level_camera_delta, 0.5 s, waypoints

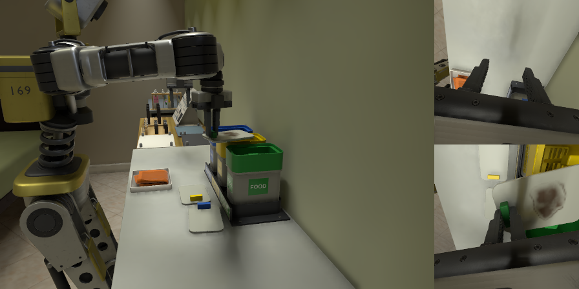R -15 217 905, -1 100 0, 87 1 48, 12. L -164 205 1378, 0 100 0, 98 0 22, 58. Base. Camera 457, 0 27 96, 100 0 0

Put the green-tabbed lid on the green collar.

R566509459500532499488 L500500500
